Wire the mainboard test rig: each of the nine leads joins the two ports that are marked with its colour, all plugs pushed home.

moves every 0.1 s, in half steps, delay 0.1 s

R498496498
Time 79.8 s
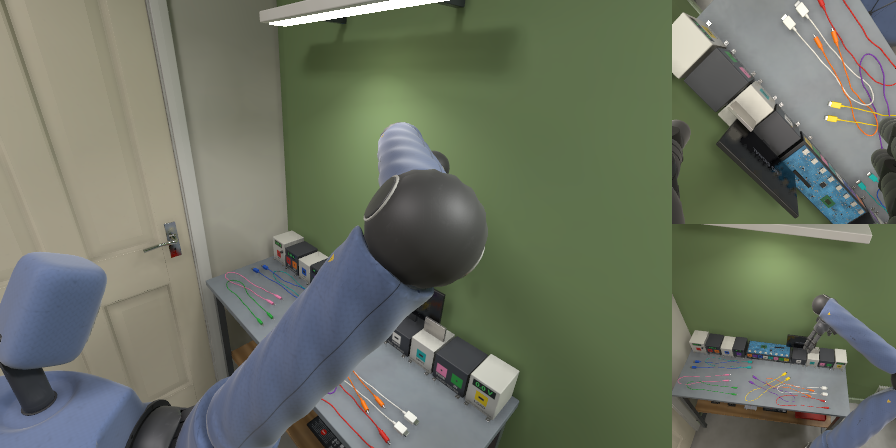C525 R555619429500600500400500506152t500408677i515590678m485590678e522540322

R498492498
R496480498e506486503
R496464498e508470501
R496452498e506458503
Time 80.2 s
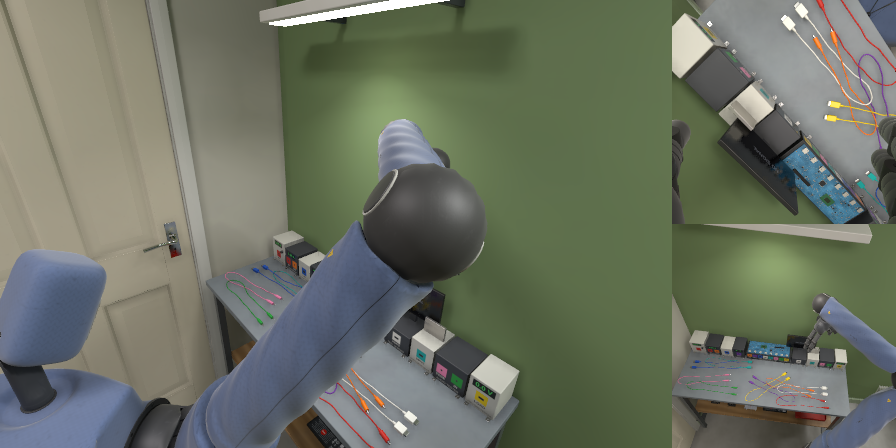C525 R555616429500600500400500506152t500408677i515590678m485590678e521539322

R498444498e499456506
R498446498e499456506
R498452498e504460504
R498456498e506462503
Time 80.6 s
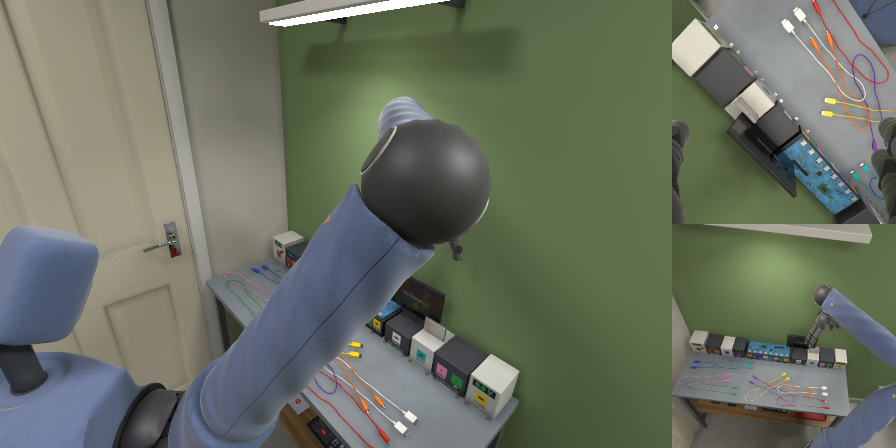C525 R555605429500600500400500506152t500408677i515590678m485590678e520529323

R498458498e506462503
R496458498e506462503
R496460498e510464501
R496470498e516470500
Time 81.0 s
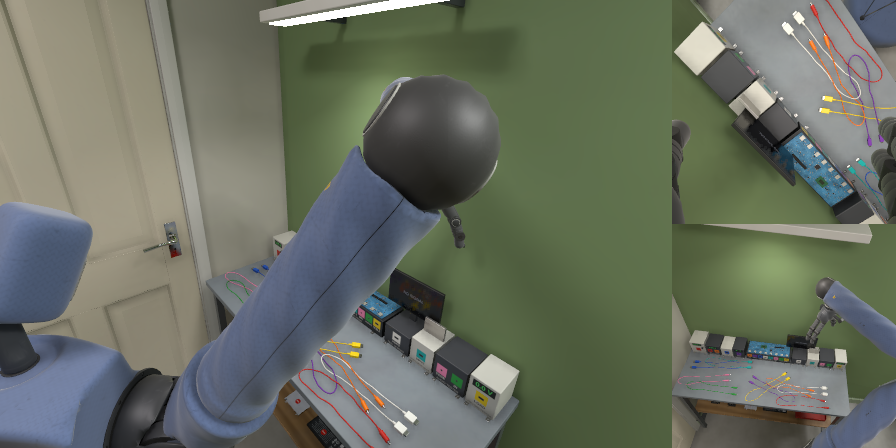C525 R555596429500600500400500506152t500408677i515590678m485590678e520519323

R498484498
hold
hold
hold
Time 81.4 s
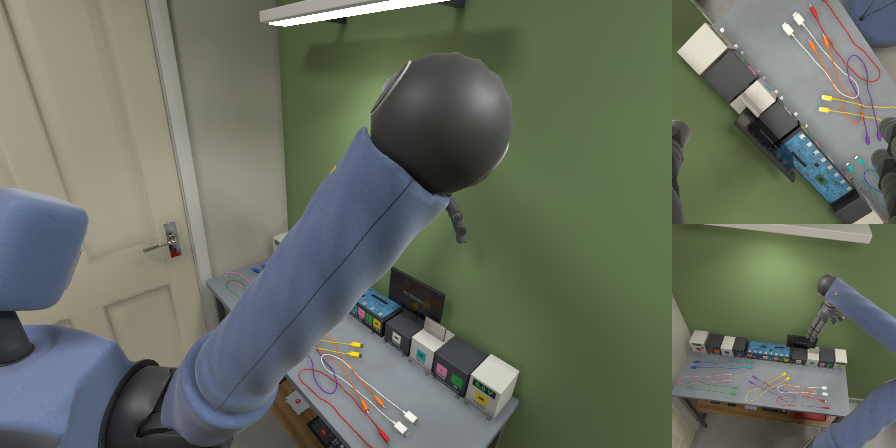C525 R555594429500600500400500506152t500408677i515590678m485590678e522515322

hold
hold
R496498498
hold
Re514500499
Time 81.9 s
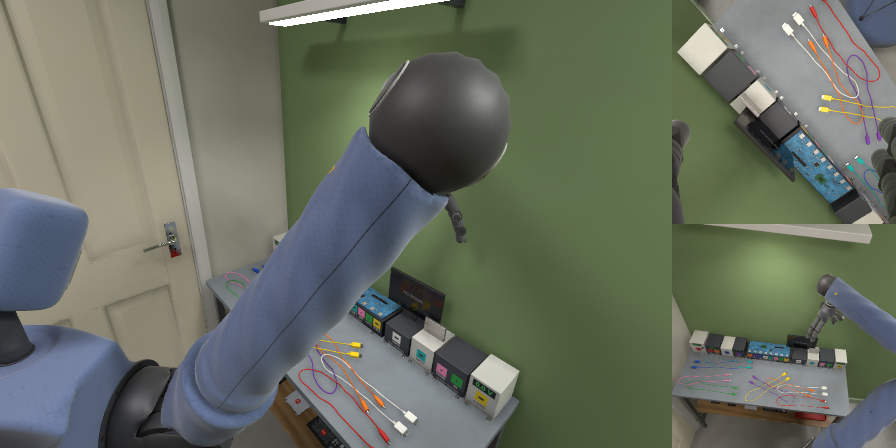C525 R555594429500600500400500506152t500408677i515590678m485590678e522515322

hold
Re518496498
Re518494498
Re520492498
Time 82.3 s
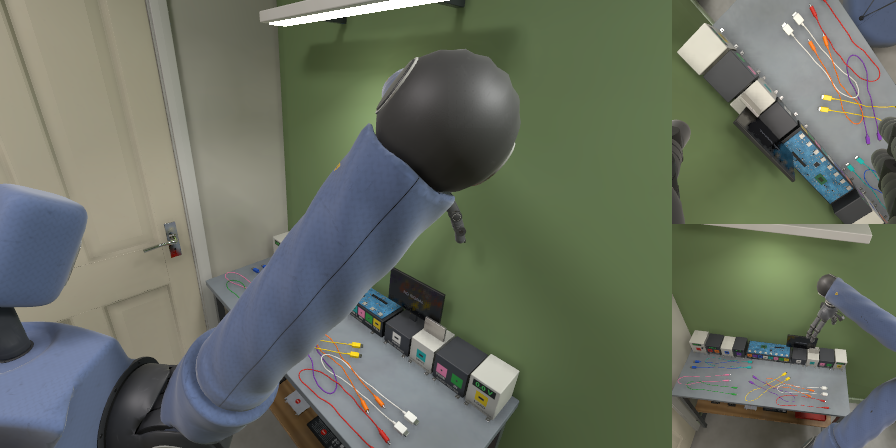C525 R555594429500600500400500506152t500408677i515590678m485590678e523514322

R498498498e522494498
Re524492497
Re524490497
Re526490497
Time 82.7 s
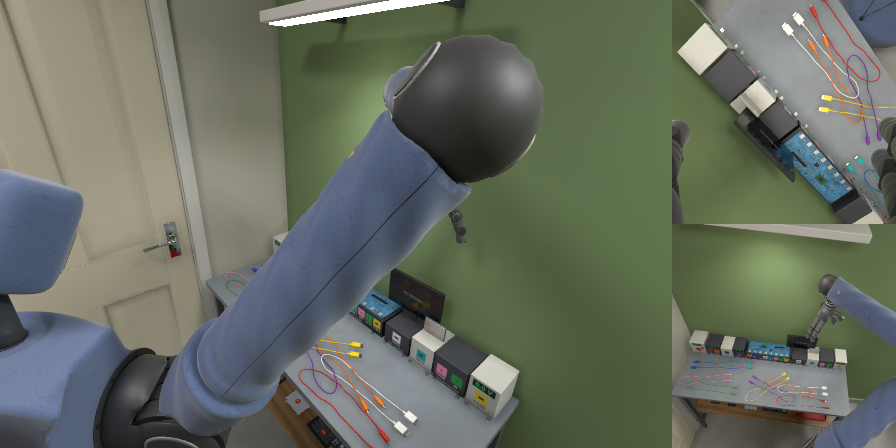C525 R555594429500600500400500506152t500408677i515590678m485590678e527512321

Re526490497
R496498498e528488497
Re528486497
Re530484497
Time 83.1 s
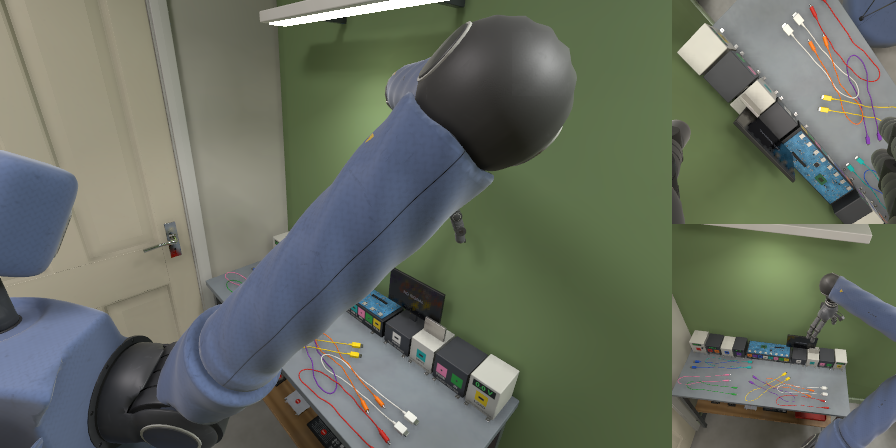C525 R555594429500600500400500506152t500408677i515590678m485590678e531508320

Re530484497
Re530484499
Re530486499
Re528486499
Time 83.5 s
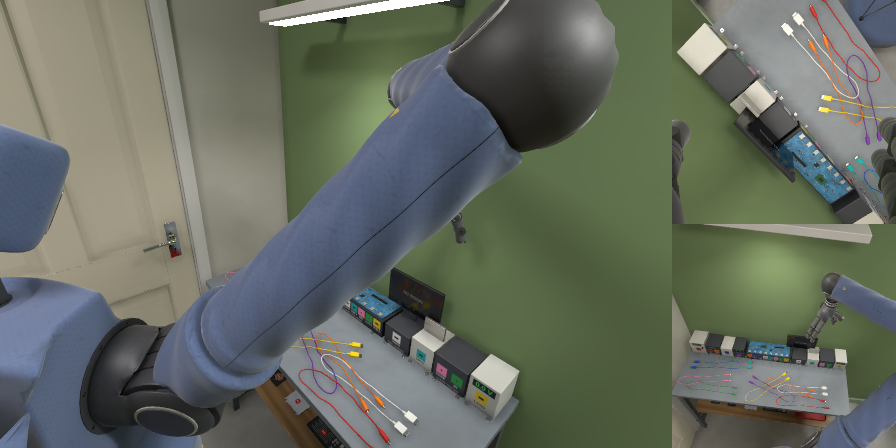C525 R555594429500600500400500506152t500408677i515590678m485590678e537504319

Re528486499
Re528486501
Re528486501
Re526484501
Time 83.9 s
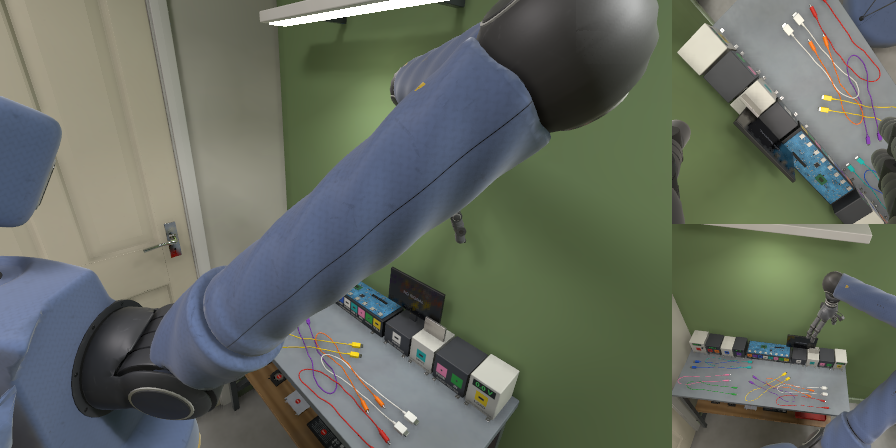C525 R555594429500600500400500506152t500408677i515590678m485590678e542500319

Re526484501
Re526484503
Re526484503
Re526484503
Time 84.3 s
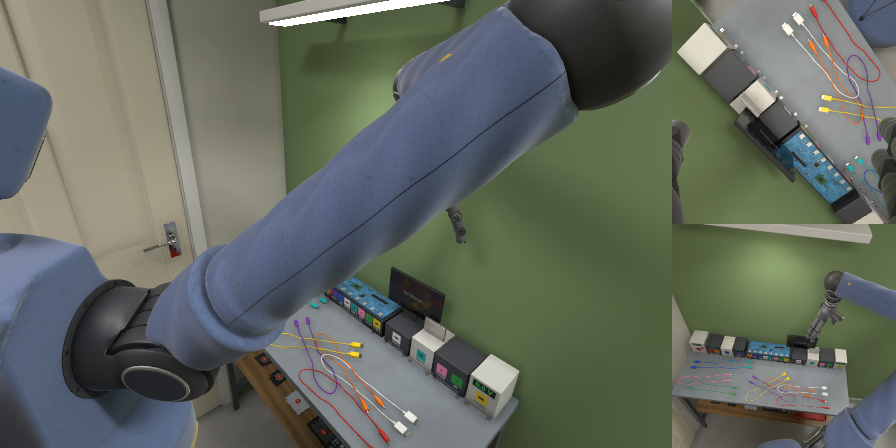C525 R555594429500600500400500506152t500408677i515590678m485590678e547495319

Re526486503
Re524484504
Re524484504
Re524484504
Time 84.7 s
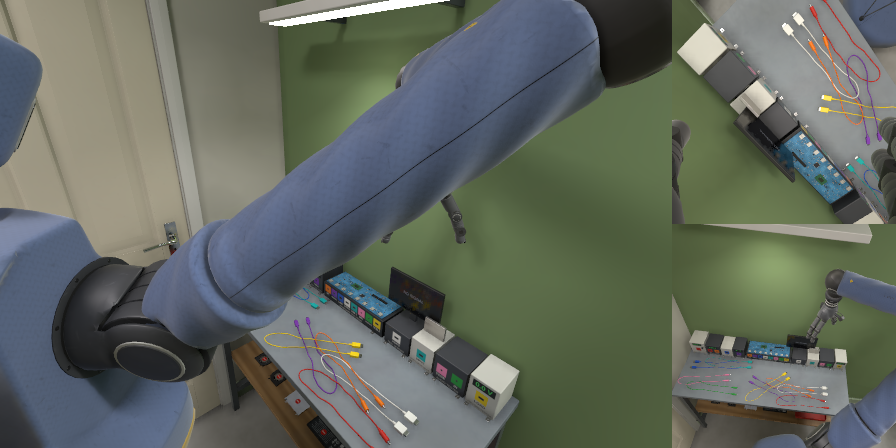C525 R555594429500600500400500506152t500408677i515590678m485590678e551491320

Re522484504
R496496498e522486504
Re522486504
Re519484506
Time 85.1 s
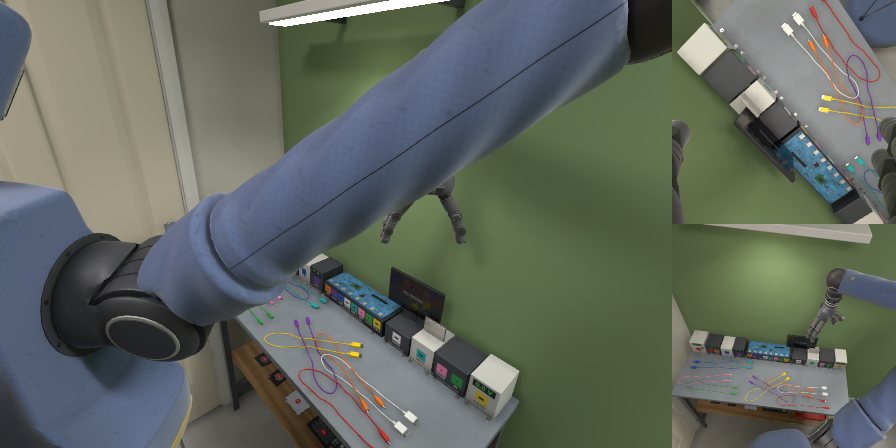C525 R555594429500600500400500506152t500408677i515590678m485590678e555486321

Re519486506
R496496498e516490504
Re514492503
R498494498e512494503
